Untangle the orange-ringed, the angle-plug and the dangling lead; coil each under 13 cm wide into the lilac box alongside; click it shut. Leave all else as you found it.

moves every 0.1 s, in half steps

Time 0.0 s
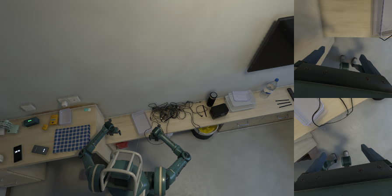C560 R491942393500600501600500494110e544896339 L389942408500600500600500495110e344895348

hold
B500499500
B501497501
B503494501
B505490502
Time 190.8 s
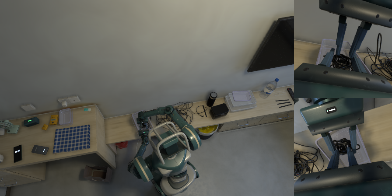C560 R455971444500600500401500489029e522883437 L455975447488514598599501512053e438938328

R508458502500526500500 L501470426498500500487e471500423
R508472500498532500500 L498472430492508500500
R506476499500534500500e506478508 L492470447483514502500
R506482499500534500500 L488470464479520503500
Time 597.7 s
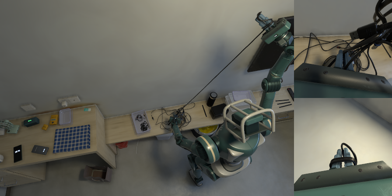C560 R617660444426461554542410492009e665756412 L541975468515562577598499482005e542891370

R514494493 L481524485493492502500
R499498498500500500500 L502500500500502500500
R499500498
hold
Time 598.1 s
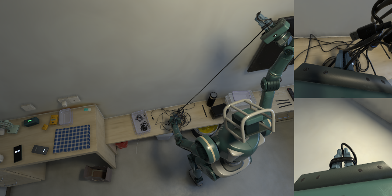C560 R616660445426459554543410492009e665757414 L541974468515561578598499482005e542891369

hold
hold
L495508495
hold
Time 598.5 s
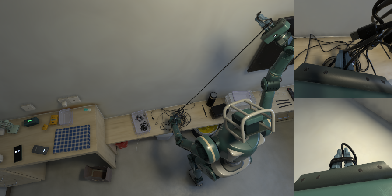C560 R616660445426460554543410492009e665757413 L541974469515561578598498482005e542891369

L496500499
L499490506
L499482512
L501480515
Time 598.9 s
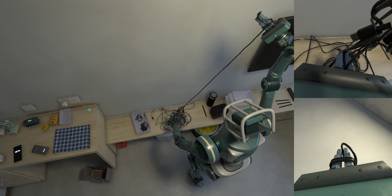C560 R617660444426460554543410492009e665757413 L541971470515561578598499482005e538890369

L500486508
hold
hold
hold
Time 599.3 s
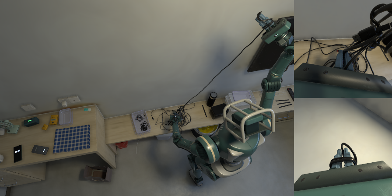C560 R617660444426460554542410492009e665756412 L541969471515562577598499482005e536888370

hold
L502500500
L504500501 B500502500
R500500500 L506500501 B501503500
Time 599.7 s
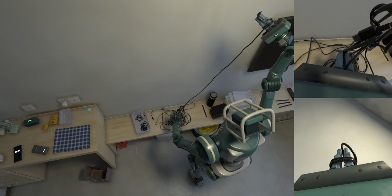C560 R617660444426460554542410492009e665756412 L541969471515562577598499482005e536888370

L508500502 B502504500
L512500503 B502505500
L514500503 B502506500
L516500502 B502507500
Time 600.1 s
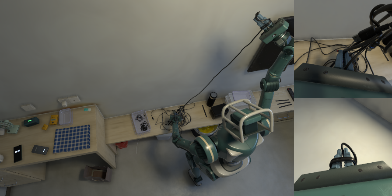C560 R614660444426460554542410492009e663756412 L541969471515562577598499482005e534888370

L516500502 B502509500
L520500503 B502510500
L522500503 B503510500
L524500504 B503511500
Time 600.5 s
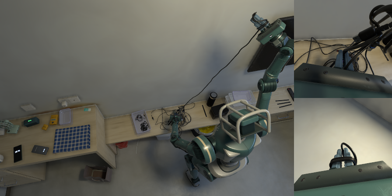C560 R610660443426460554542410492009e659756411 L541969471515562577598499482005e531888371

L524500504 B504512500
L526500502 B504513500
L528500503 B504513500
L530500503 B504514500
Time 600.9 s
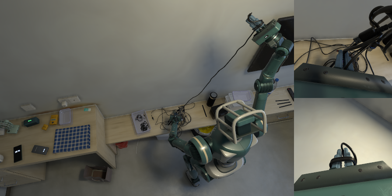C560 R605660443426461554542410492009e654756410 L541969471515562577598499482005e526887372

L530498503 B504514500
L532500504 B505515500
L532500504 B505516500
L532500504 B505516500
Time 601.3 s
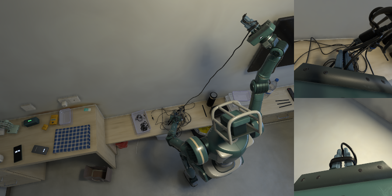C560 R599660442426461554542410492009e647756410 L542969471514562577598499482005e521886373

L534500504 B504517500
L534500504 B505517500
L536500505 B505517500
L534500504 B505516501
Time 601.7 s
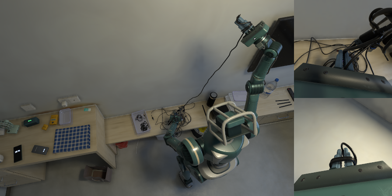C560 R591660441426461554542410492009e640756409 L541969471514562577598499482005e517886374

L536500505e514494518 B505517501
L536500505 B505517500
L534500504 B505517499
L534500504 B505517500
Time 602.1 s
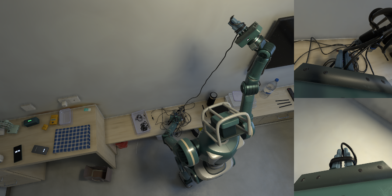C560 R584660440426461554542410492009e633756407 L541969471514561578598499482005e513885376

L534500504 B505517500
L536500505 B505516500
L532500504 B505515500
L532500504 B504515500
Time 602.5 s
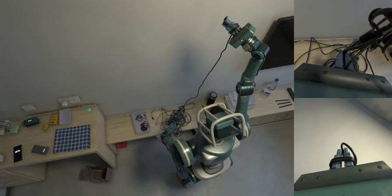C560 R577660439426461554542410492009e625756407 L541969471514561578598499482005e510886377

L530500503 B504515500
L530498503 B504515500
L528498505 B504514500
L526500504 B504513500
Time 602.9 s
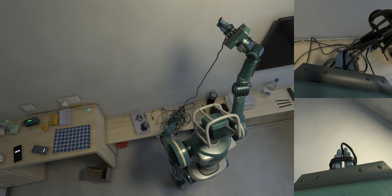C560 R571660438426461554542410492009e619756406 L541969471514562578598499482005e508886378

L524500502 B504512500
L524500502 B503511500
L522500503 B503510500
L520500503 B503510501
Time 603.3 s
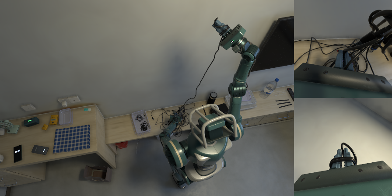C560 R566660438426461554542410492009e614756405 L541969471514562578598499483005e508886378

L518500502 B503509501
L514500501 B502508500
L514498501 B502506499
L512500501 B502505500
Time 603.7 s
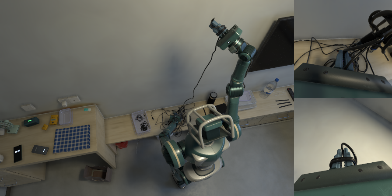C560 R562660437425461554542410492009e611756405 L541969471514562578598499483005e507886378

L508500500 B501504500
L506500501 B501504500
L506498501
hold
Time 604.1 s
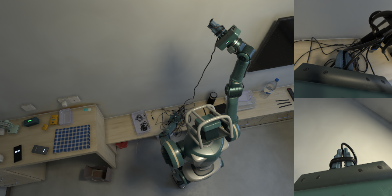C560 R560660437425461554542410492009e609756405 L541969471514562578598499483005e507886378

hold
hold
hold
hold
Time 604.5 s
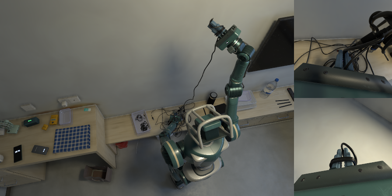C560 R561660437425461554542410492009e609756405 L541969471514562577598499483005e508886378

hold
hold
hold
hold
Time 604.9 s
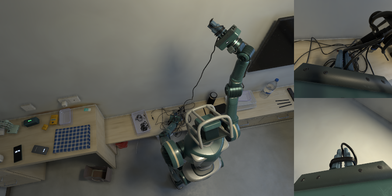C560 R561660437426461554542410492009e609756405 L541969471514562577598499483005e507886378

L500500500500500500525
hold
hold
hold
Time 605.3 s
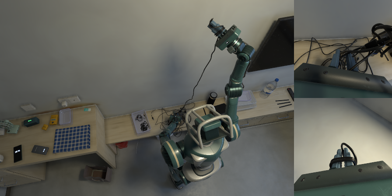C560 R561660437426461554542410492009e609756405 L541969471514562577598499483026e508886378

hold
hold
hold
hold
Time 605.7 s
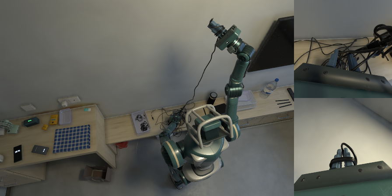C560 R561660437426461554542410492009e609756405 L541969471514562577598499483030e508886378

hold
L497492487502500500500
L495482470506500499500
L489476458506502499500
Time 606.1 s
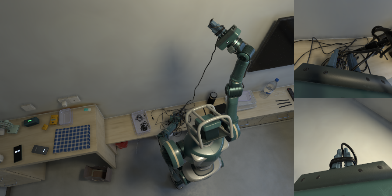C560 R561660437426461554542410492009e609756405 L541968468514560579598499483030e502887376

L492474455506502499500
L492474457508502500500
L494474457509502498500
L492474457509500498500
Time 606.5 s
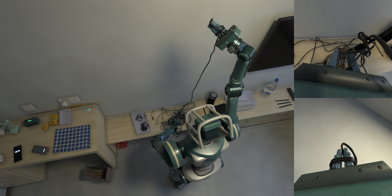C560 R561660437425461554542410492009e609756405 L539962459516556581598500481030e489889369

L491476459506500499500e458500471
L495484470504500499500e471498483
hold
L500498498
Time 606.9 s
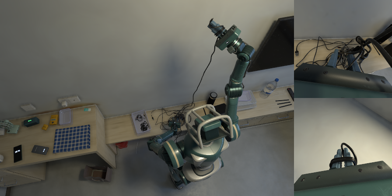C560 R561660437426461554542410492009e609756404 L538959453516553583598500481030e483889364

hold
hold
hold
hold
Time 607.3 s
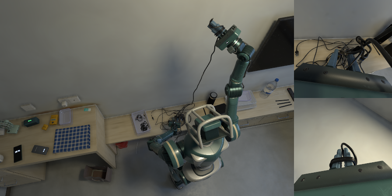C560 R561660437426461554542410492009e609756404 L538959453516553583598500481030e483889365

hold
hold
hold
hold
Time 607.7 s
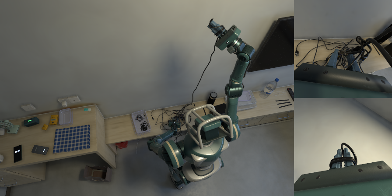C560 R561660437426461554542410492009e609756404 L538959453516553583598500481030e483889365

hold
hold
hold
hold
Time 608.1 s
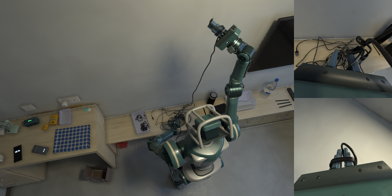C560 R561660437426461554542410492009e609756404 L538959453516553583598500481030e483889365

hold
hold
hold
hold
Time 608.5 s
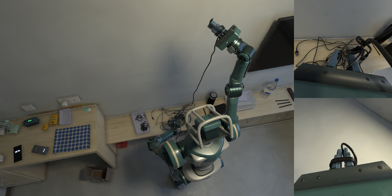C560 R561660437426461554542410492009e609756404 L538959453516553583598500481030e483889365

hold
hold
hold
hold
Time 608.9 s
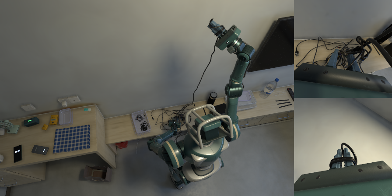C560 R561660437426461554542410492009e609756404 L538959453516553583598500481030e483889365

hold
hold
hold
hold
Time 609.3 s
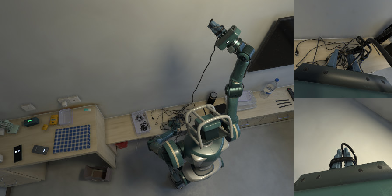C560 R561660437426461554542410492009e609756404 L538959453516553583598500481030e483889365

hold
hold
L499522504491502502525
L498544508481502504500
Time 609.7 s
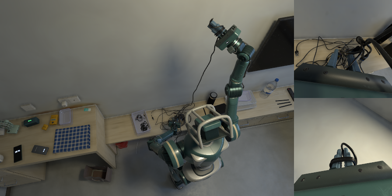C560 R561660437426461554542410492009e609756404 L538961453516555582598500481030e484889365

L498552508476500505500
L497550505476500506500
L496548499474500506500
L495546497472500506500
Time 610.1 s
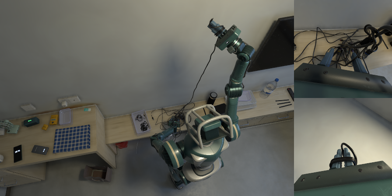C560 R561660437426461554542410492009e609756404 L537970455514567573598501481055e490886372

L495544488468500505500
L492542482466500506500
L491542477466500506500e532470545
L491538477468500507500e538474538
